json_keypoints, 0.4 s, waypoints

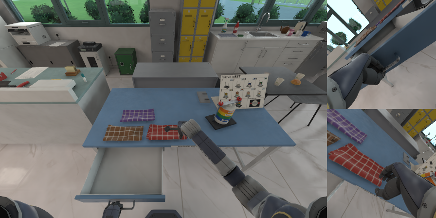R 546 -105 926, 0 0 -100, 100 0 0, 33, tips 15 23 124, 21 71 125, 4 71 125, -12 72 121, -27 73 110. L 201 239 706, 33 0 -95, -94 1 -33, 0, tips 15 -48 121, 21 -55 125, 5 -51 124, -12 -54 122, -28 -61 110. Base. Head 0 44. Camera 119 0 1562, 72 0 -70, 0 -100 0
{"right": {"points": [546.1, -104.7, 1045.6, 519.2, -104.5, 925.7, 572.3, -104.8, 925.6], "thumb": [15.2, 22.8, 124.4], "index": [20.8, 70.7, 125.0], "middle": [4.0, 71.2, 125.0], "ring": [-12.5, 71.8, 121.5], "little": [-27.5, 73.4, 109.5]}, "left": {"points": [162.2, 239.0, 819.1, 192.0, 239.0, 702.4, 210.9, 238.7, 709.0], "thumb": [15.5, -47.7, 121.3], "index": [21.0, -55.2, 125.3], "middle": [4.7, -51.0, 123.6], "ring": [-12.3, -54.0, 122.3], "little": [-27.5, -61.4, 109.8]}, "base": [0.0, 0.0, 0.000], "head": [0.001, 0.769]}

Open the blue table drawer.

{"right": {"points": [544.8, -104.6, 1046.4, 518.2, -104.5, 926.4, 571.2, -104.7, 926.4], "thumb": [15.5, 22.7, 124.5], "index": [20.7, 70.8, 125.0], "middle": [4.0, 70.9, 124.9], "ring": [-12.4, 71.4, 121.4], "little": [-27.4, 73.5, 109.5]}, "left": {"points": [148.7, 240.0, 823.4, 178.2, 240.2, 706.6, 197.1, 240.2, 713.1], "thumb": [19.4, -74.8, 105.0], "index": [19.5, -34.3, 115.5], "middle": [4.9, -44.8, 120.2], "ring": [-11.5, -47.7, 119.9], "little": [-26.9, -58.2, 109.2]}}
